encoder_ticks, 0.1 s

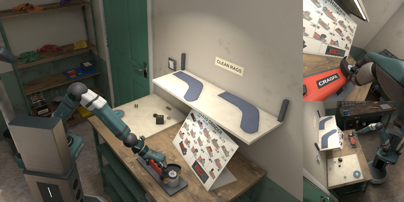R joints 99 28 109 -12 8, -23 -626 101, 3 -30 -95, -26 -92 29, 0, tips 15 41 124, 21 52 125, 1 53 125. Torso joints 577. Base. Camera -977 -776 1139, 83 17 -54, 19 -98 -2
3179,2370,3291,1917,2138,0,15,41,124,21,52,125,1,53,125,577,0,0,2048

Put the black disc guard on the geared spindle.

3181,2371,3291,1914,2138,0,16,46,122,21,47,123,2,52,124,577,0,0,2048
